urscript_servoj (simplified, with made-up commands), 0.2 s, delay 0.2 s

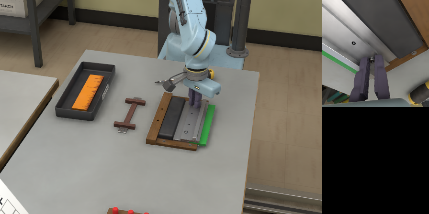R joints 12 29 32 107 -35 59 -135, 524 100 32, 0 0 -100, -50 -86 0, 9. Torso joints 412. Camera 1795 258 903, -80 -16 -57, -21 98 3
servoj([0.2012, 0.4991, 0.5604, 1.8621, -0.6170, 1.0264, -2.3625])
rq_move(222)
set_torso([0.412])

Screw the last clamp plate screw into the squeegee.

servoj([0.0507, 0.4635, 0.3582, 1.8668, -0.4744, 0.9940, -1.5788])
rq_move(225)
